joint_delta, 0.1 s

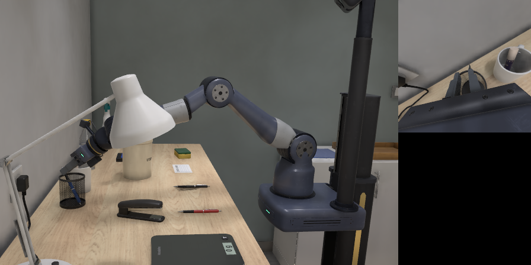R joints -8 63 42 -37 32 49, 846 43 1000, 73 -22 -64, -28 -96 0, 20. Torso joints 518. Camera 583 1259 1365, -13 -97 -19, -99 13 4

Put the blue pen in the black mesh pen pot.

R495466532497504505500
